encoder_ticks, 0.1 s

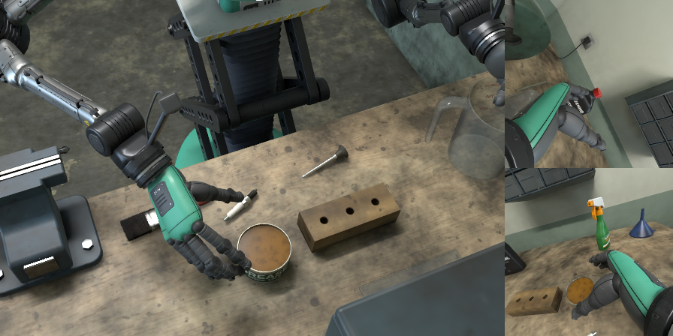R joints -9 62 6 127 56 -33 67, 491 -223 91, 31 73 -60, 94 -32 10, 96, tips 15 -12 123, 21 106 124, 4 106 125, -13 107 122, -28 104 102. L joints 6 17 -3 134 -3 -46 119, 540 199 221, 80 -60 9, -61 -78 16, 96, tips 15 12 123, 21 -106 124, 4 -106 125, -13 -107 122, -28 -104 102. Torso joints 270. Camera 856 -369 832, -51 23 -83, 38 93 2
1950,2749,2115,3488,2687,1667,2810,96,15,-12,123,21,106,124,4,106,125,-13,107,122,-28,104,102,2111,2243,2015,3577,2016,1528,3406,96,15,12,123,21,-106,124,4,-106,125,-13,-107,122,-28,-104,102,270

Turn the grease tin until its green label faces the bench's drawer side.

2002,2708,2035,3465,2626,1671,2817,96,15,-12,123,21,106,124,4,106,125,-13,107,122,-28,104,102,2111,2243,2015,3577,2016,1528,3406,96,15,12,123,21,-106,124,4,-106,125,-13,-107,122,-28,-104,102,270
